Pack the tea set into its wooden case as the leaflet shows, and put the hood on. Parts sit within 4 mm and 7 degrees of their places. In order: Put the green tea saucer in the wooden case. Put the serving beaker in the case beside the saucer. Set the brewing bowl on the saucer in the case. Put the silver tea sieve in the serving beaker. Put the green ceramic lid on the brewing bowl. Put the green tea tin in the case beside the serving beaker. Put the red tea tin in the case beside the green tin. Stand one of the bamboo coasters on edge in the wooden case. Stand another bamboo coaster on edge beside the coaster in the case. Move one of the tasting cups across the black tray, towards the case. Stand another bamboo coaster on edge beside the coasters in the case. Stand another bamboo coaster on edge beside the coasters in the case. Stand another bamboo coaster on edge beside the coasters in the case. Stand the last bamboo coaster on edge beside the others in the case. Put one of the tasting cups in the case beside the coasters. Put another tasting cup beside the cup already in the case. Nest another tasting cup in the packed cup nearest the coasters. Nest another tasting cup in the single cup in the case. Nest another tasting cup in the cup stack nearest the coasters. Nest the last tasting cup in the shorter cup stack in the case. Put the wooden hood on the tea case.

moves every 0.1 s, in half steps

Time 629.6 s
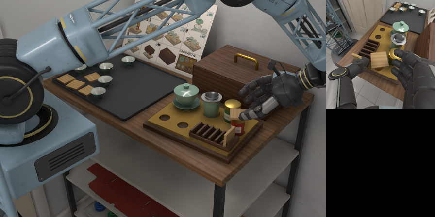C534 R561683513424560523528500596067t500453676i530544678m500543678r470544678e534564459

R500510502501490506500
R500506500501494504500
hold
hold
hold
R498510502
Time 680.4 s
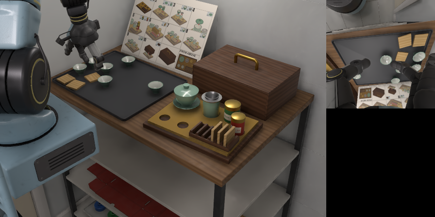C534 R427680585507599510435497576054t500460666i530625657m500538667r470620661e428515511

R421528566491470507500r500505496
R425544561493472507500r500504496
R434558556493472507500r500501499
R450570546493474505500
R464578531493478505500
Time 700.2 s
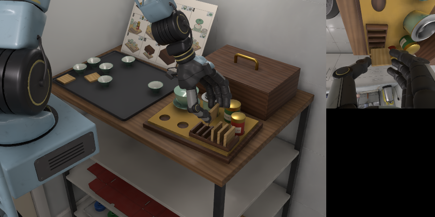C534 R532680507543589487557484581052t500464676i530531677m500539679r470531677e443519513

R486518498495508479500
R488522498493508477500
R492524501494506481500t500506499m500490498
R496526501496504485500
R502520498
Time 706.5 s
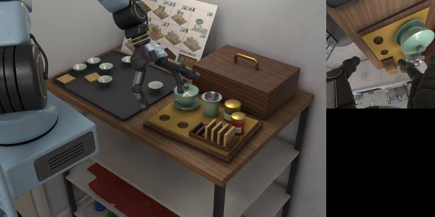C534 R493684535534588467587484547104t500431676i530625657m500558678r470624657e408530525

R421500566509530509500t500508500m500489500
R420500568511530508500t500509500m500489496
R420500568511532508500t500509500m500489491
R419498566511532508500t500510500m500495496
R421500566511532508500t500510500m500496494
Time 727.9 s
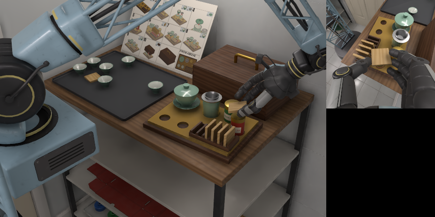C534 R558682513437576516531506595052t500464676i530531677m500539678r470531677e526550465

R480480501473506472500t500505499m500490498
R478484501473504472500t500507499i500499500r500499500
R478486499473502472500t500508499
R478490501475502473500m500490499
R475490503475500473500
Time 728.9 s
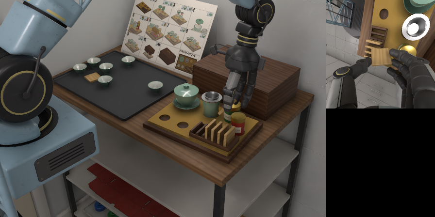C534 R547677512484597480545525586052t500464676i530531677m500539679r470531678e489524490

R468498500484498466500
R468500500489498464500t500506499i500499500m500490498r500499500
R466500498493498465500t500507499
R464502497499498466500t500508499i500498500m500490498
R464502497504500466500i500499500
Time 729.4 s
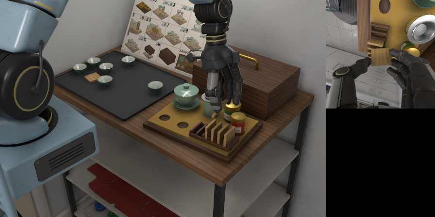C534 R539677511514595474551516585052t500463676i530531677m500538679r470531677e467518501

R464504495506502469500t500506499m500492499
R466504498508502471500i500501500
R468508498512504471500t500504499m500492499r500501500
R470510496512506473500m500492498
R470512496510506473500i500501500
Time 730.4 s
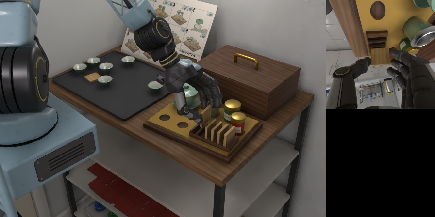C534 R526684510555582482558478578052t500463676i530531677m500538679r470531677e420534528

R498520498497502492500t500506499m500492499
R503510496t500505499
Rt500504499i500501500m500493499r500501500
hold
R500500500
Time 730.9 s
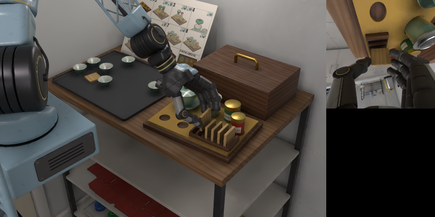C534 R526687510557580480558477578052t500463676i530531677m500539679r470531678e415541532

Rm500491498
Rt500505499
R500502500
Rt500506499
hold
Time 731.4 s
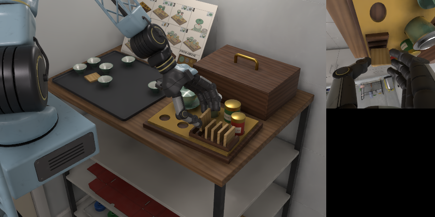C534 R526687510557580480558477578052t500463676i530532678m500538678r470532678e415541532

Ri500499500
R500500500
hold
R498504500
R498510498
R498516498
R500518498
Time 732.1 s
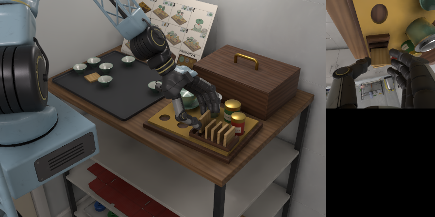C534 R525689510557579480558477578052t500463676i530531677m500538678r470532678e415543534

R498518498
R498518498498500502500
R502518502493500507500
R505516507491500509500
R506510503493500507500t500505499i500501500m500492499
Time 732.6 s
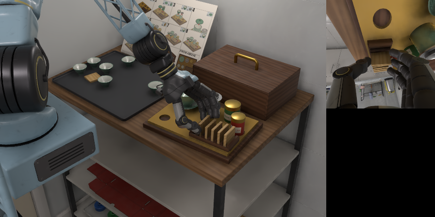C534 R526694510555581477559483579052t500463676i530531677m500538678r470532678e419545535

hold
hold
Rm500491498
Rt500506499
hold
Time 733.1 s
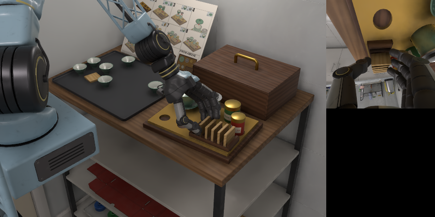C534 R526694510554581476559484579052t500463676i530532678m500538678r470532678e420545535

hold
R500500498
hold
hold
Rt500505499m500492499
R498498498t500502500m500497500
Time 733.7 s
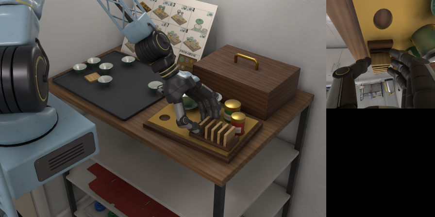C534 R526694510553581476559484579052t500463676i530532678m500538678r470532678e420545535

Rt500499500m500501500
Ri500501500r500501500
Rt500499500
Rt500499500i500502500m500501500r500502500
Rt500498500i500503500m500502500r500503500
Rt500494500i500507500m500506500r500507500
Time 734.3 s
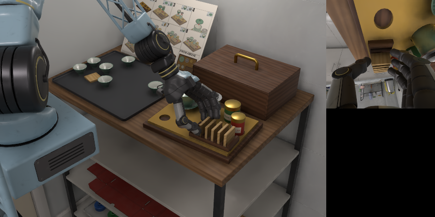C534 R526694510554581476559484579057t500461676i530534678m500541679r470534678e420545535

Ri500509500r500509500
hold
R500496500m500500499
R500490500
R500474498m500497500
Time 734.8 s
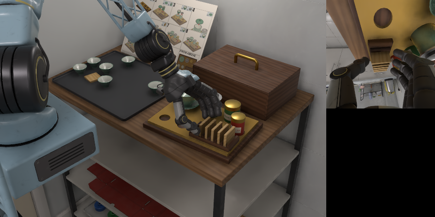C534 R525693510554581476559484579065t500456676i530542678m500544678r470542678e420544535

R500460498m500498500
R500456500
R502464500
R502480500
R500492500
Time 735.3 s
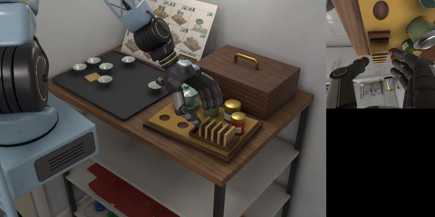C534 R526684510553581476559484579064t500456676i530542678m500543678r470542678e418536530

R500498500
hold
Rt500499500i500501501r500501501
Rt500492502i500513503m500507502r500513503
Rt500477504i500538501m500522504r500538501
Rt500462502i500556494m500537502r500556494
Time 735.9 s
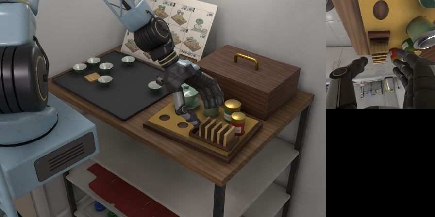C534 R526684510554581476559484579079t500448678i530557681m500551680r470557681e418537530

Rt500460498i500567477m500537498r500567477
Rt500474497i500546478m500527496r500546478
Ri500523485r500521487
Rt500492497i500508493r500508493
Rt500495498
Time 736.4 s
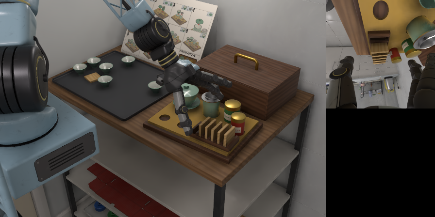C534 R526684510554581476559484579152t500411677i530623659m500590678r470622659e418537530

R498498502t500498499m500499500
R484490514500492502500t500504500m500495500
R466482532501482504500t500508500m500492500
R443482551503474506500t500510499m500490499
R427490565503468508500t500510499m500490499
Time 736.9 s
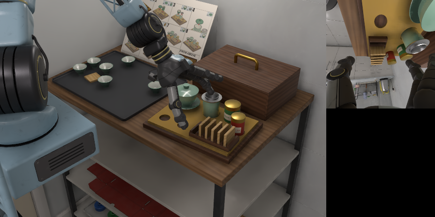C534 R519681516554583483550485585142t500416677i530624657m500582678r470621661e413531526

R422496572503464508500t500509499m500490499
R424500571503462510500t500507500m500490500
R429500565503462510500t500506500m500489500
R431498566502462512500t500506500m500489501
R431498564500462512500t500507499m500489500
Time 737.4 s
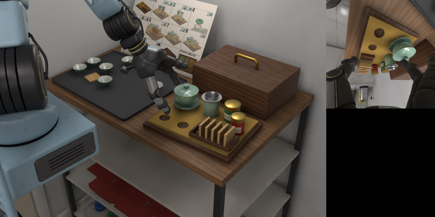C534 R499681534549587502520487597115t500427676i530625657m500565678r470621661e406522517

R433498562500462512500t500508499m500489500
R437500562500462512500t500508500m500488500
R438500560500464512500t500508500m500488500
R438498560498464512500t500509500m500488495
R438498560498462512500t500509500m500489490
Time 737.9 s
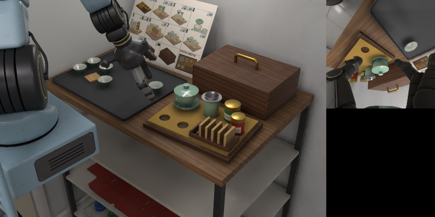C534 R483681549539591514491488599089t500437676i530625657m500549678r470621661e410514510

R440498559496462512500t500510500m500496495
R442498559497462510500t500510500m500497494
R442498559497462510500t500509498
R440500559496462512500t500510493
R442500559494464511500t500508493m500499500
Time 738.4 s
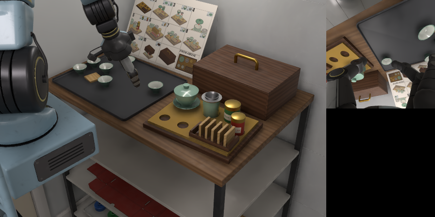C534 R464681565524595522456491589064t500452674i530625657m500539668r470621661e422511507

R442500559494464511500t500505501i500498502m500493498r500503498
R440500561493462509500t500500499i500501500m500501500r500504496
R442500561493462509500t500503495m500501500
R442498561493462509500t500505496i500498502m500497499r500499500
R440498561493462509500t500500497i500499500m500501500r500501499
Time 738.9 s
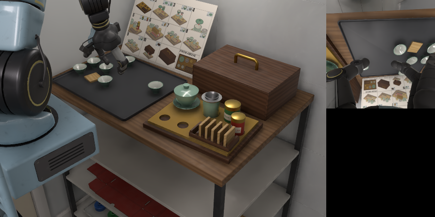C534 R448680581510597521429492570055t500459668i530624658m500538667r470623658e438513507

R437500562491462507500t500499498
R437502564491464507500t500499498i500502498
R435506566491464507500i500503497
R435508566491462507500i500503497e543554540
R433514568491462505500i500505496e534562547
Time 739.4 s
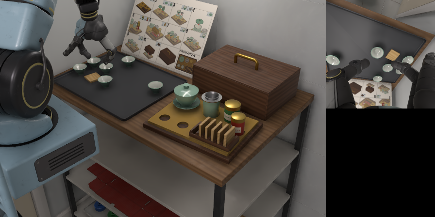C534 R430681597499599514410494543056t500459666i530620661m500539667r470624657e449523515

R433524568492462503500
R433540564492464503500i500505496
R438554560492464503500i500504496
R451570548492466501500i500502498
R465578534494470501500
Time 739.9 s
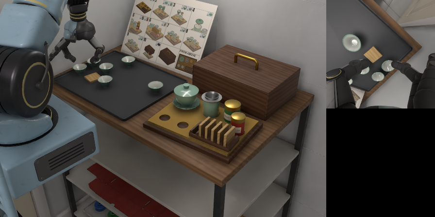C534 R415690612495600504401494514057t500459666i530624657m500539667r470624657e451545531

R482570518496478499500
R493552505498486500500
R498526500500492500500
R500508500
hold
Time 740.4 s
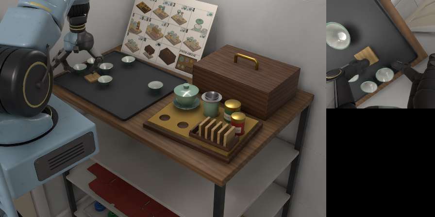C534 R411704615495600500400495499057t500459666i530625657m500539667r470624657e450556537

hold
R500508500500502500500
R500516500
R500520500500502500500
R500518498
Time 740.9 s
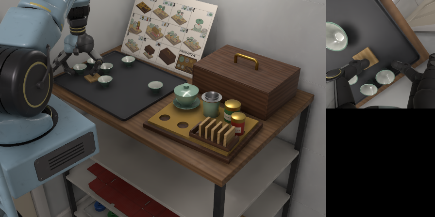C534 R411707615495600500400495500057t500459666i530625657m500539667r470624657e450558538

R502510486
R501504474
R502504468
R504504466t500498501
R504504466
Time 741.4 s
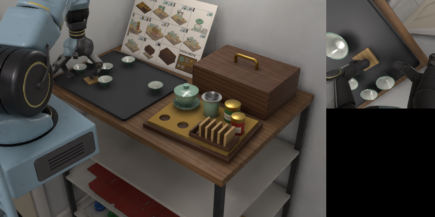C534 R411708610495600500400495500056t500460665i530625657m500539667r470624657e450555536

R504502468
R503500478
R501498490t500497501
R500494498
R500488500t500498501
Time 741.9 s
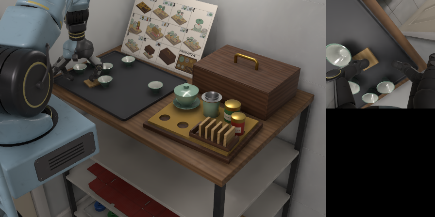C534 R412707606495600500400495500058t500458666i530625657m500539667r470624657e451552535

R502482500500492500500t500500501
R506480499500482502500t500501500
R514482500500474502500
R522486499500470502500
R522492499500466502500
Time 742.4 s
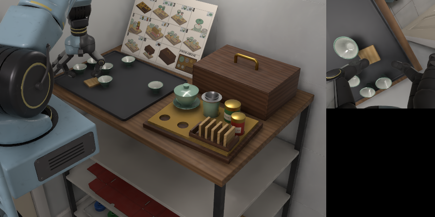C534 R415703606494600499402494483058t500458666i530625657m500539667r470624657e456551533

R524496499500466502500
R526500501500466502500
R526504499500466502500
R522508499500468500500
R518510500500474500500
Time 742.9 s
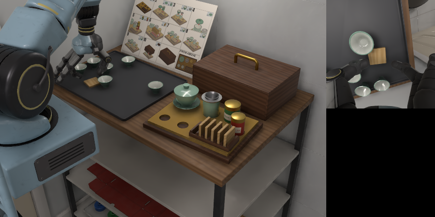C534 R421703606493600497412493454057t500458666i530625657m500539667r470624657e465555531

R512512500500480500500
R508512499500486502500
R502506500500492502500
hold
R498500500
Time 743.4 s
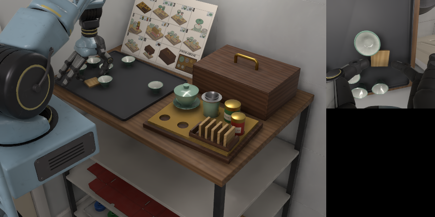C534 R423705606493600496418492444057t500458666i530625657m500539667r470624657e467558532

hold
R500502500
R502510500498498498500
R502518498
R502522498
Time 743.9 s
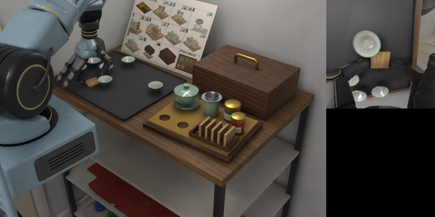C534 R423708606494600495418492443057t500458666i530625657m500539667r470624657e467560533

R502520500
R500512500
hold
hold
R500508500t500502497m500499497
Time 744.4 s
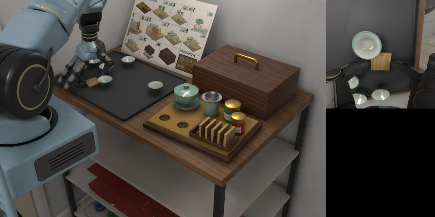C534 R423710606494600496418493443057t500459665i530625657m500539667r470624657e466561533

R500510500t500505493m500496493
R498512500m500495494
R500510498m500495496
R500504498t500501500m500501500
Rt500500505i500498502m500496500r500498502
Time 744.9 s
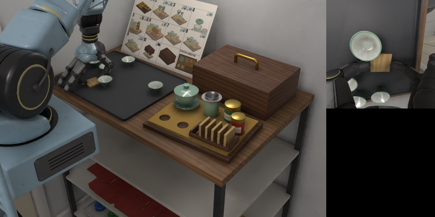C534 R423711606494600495418492443049t500463658i530625657m500535660r470624657e466562534

Ri500494505r500495504
R500500500t500502502i500493506m500494498r500494505
R500498500t500502500r500493506
R500492500t500503498i500494505m500494497r500494505
R500482498i500494504r500493505
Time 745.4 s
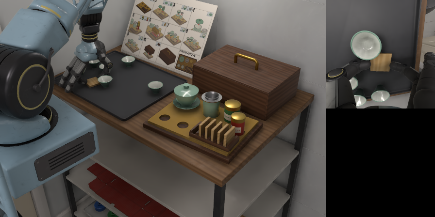C534 R423710606494600495418492443047t500463661i530617664m500533660r470616664e466562534

R500472498t500505497i500495504m500492498r500494504
R502456500t500505497i500495503r500493504
R502440500500502500500t500506497i500494504m500492498r500493505
R505428495500516500500t500507496i500495503m500491497r500493505
R510424489500530500500i500494504m500489496r500493504
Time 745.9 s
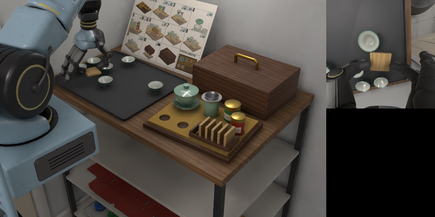C534 R423698605494600496416492447046t500463660i530609669m500533661r470607670e467553529

R520430485500538500500t500507496i500494504m500488496
R531438478500540500500t500508496i500494504r500496502
R540448471498540500500r500495503
R545458468498538500500r500494503
R547470464500538500500
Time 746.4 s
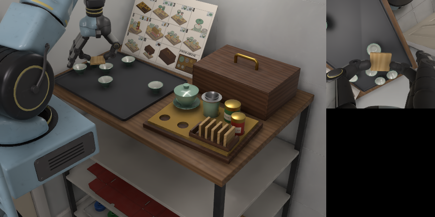C534 R433682599493600499402493483046t500464659i530602674m500533661r470597675e468537519

R551478464500538500500
R551482462498538500500
R551486464498538500500
R549492464498538498500
R549494464498538498500
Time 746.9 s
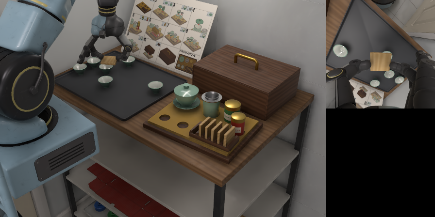C534 R446678589494600501402494518046t500464659i530602674m500533661r470596676e469527510

R549496462498538498500
R549498464500538500500
R547498464500538500500
R547498466500540498500
R547500466500540498500
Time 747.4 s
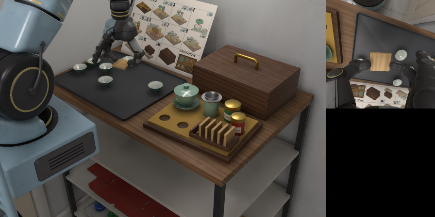C534 R459678581495600503414495551046t500464659i530602674m500533661r470596676e470521504

R547500466498538500500
R547500466498538500500
R545498468500538498500
R543498467500538498500
R545498468500538500500
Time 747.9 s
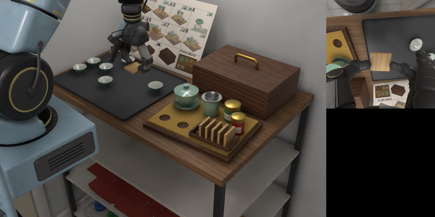C534 R471678572497600504437495578046t500464659i530602674m500533661r470596676e469517499

R547500466498538500500
R545500466498538500500
R543500467498538500500
R545500468498538500500
R545500468500538498500
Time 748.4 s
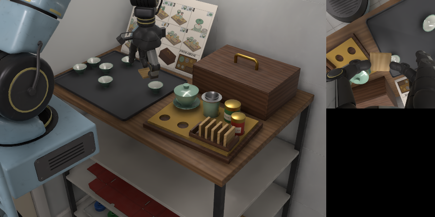C534 R482678565498600504465496594046t500464659i530602674m500533661r470596676e470514495

R545500468500540498500
R543498467500540500500
R545498468498538500500
R545500468498538500500
R542500469498538500500
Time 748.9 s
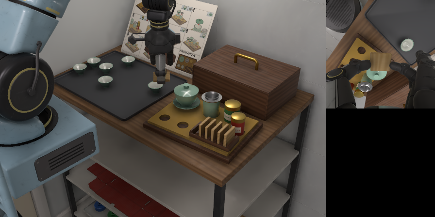C534 R495678556500600503504497600046t500464659i530602674m500533661r470596676e470513493

R545500468498538500500
R545500466500538500500
R545500466500538500500
R547500466498538500500
R547498468498538500500
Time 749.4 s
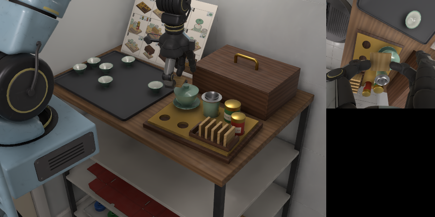C534 R505678548501600503535497594046t500464659i530602674m500533661r470596676e472512491

R545500468500540500500
R545500466500538500500
R547500466500538500500
R547500466500538500500
R547498466498538500500
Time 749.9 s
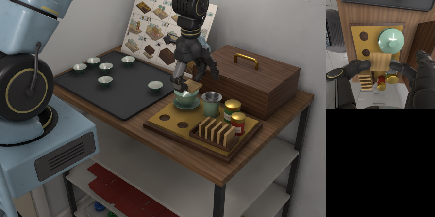C534 R519678538501600502568498573046t500464659i530602674m500533661r470596676e475512489

R549498464498538500500
R549500466500538500500
R551500464500540500500
R551500464500540500500
R551500462500538500500
